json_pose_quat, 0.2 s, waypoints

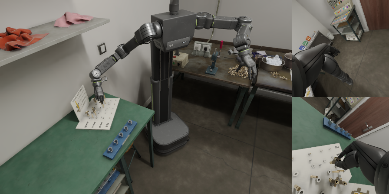R 73 -621 119, 0 -17 -99, 100 1 0, 2, tips 12 29 105, 13 50 106, 5 37 56, -8 34 50, -18 34 45. L 523 221 316, 0 0 -100, -100 0 0, 81, tips 13 10 103, 18 -89 104, 3 -90 105, -11 -90 102, -24 -88 86. Base. Camera 1047 -675 880, -71 30 -64, 44 90 -6
{"right": {"position": [0.073, -0.621, 0.119], "rotation": [0.062, 0.701, 0.708, -0.059], "gripper": 0.002, "thumb": [0.012, 0.029, 0.105], "index": [0.013, 0.050, 0.106], "middle": [0.005, 0.037, 0.056], "ring": [-0.008, 0.034, 0.050], "little": [-0.018, 0.034, 0.045]}, "left": {"position": [0.523, 0.221, 0.316], "rotation": [0.001, 0.707, -0.707, -0.001], "gripper": 0.081, "thumb": [0.013, 0.010, 0.103], "index": [0.018, -0.089, 0.104], "middle": [0.003, -0.090, 0.105], "ring": [-0.011, -0.090, 0.102], "little": [-0.024, -0.088, 0.086]}, "base": [0.000, 0.000, 0.000]}

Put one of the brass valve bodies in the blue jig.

{"right": {"position": [0.179, -0.564, 0.129], "rotation": [0.073, 0.596, 0.799, -0.037], "gripper": 0.000, "thumb": [0.013, 0.036, 0.103], "index": [0.014, 0.043, 0.104], "middle": [0.005, 0.037, 0.057]}, "left": {"position": [0.523, 0.220, 0.316], "rotation": [0.001, 0.707, -0.707, 0.000]}}
